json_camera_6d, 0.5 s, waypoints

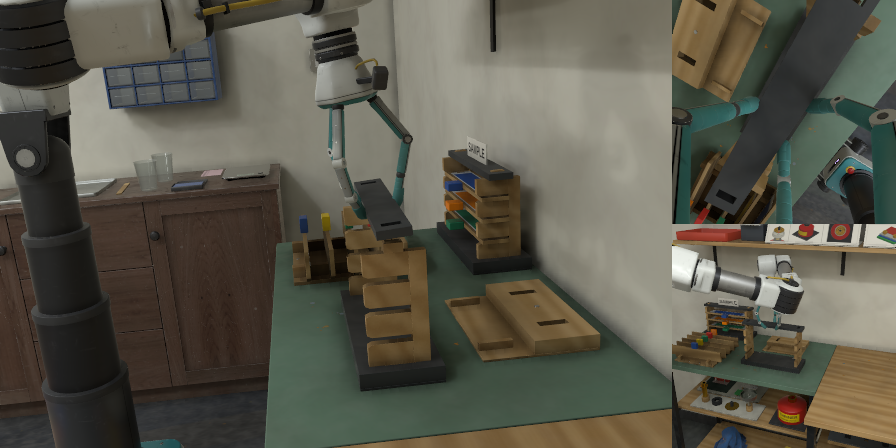R 49 -29 904, 23 94 26, -97 24 -1, 52, tips 0 -35 201, 27 16 200, -27 15 199. Base. Camera 1215, -8 -96 -26
{"arm": {"position": [0.049, -0.029, 0.904], "rotation": [0.068, 0.250, -0.966, -0.971, 0.239, -0.006], "gripper": 0.052, "thumb": [0.000, -0.035, 0.201], "index": [0.027, 0.016, 0.200], "middle": [-0.027, 0.015, 0.199]}, "base": [0.000, 0.000, 0.000]}

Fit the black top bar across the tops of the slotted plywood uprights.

{"arm": {"position": [0.046, -0.028, 0.904], "rotation": [0.069, 0.250, -0.966, -0.974, 0.227, -0.010], "gripper": 0.037, "thumb": [0.000, -0.004, 0.194], "index": [0.015, -0.007, 0.194], "middle": [-0.015, -0.007, 0.193]}, "base": [0.000, 0.000, 0.000]}
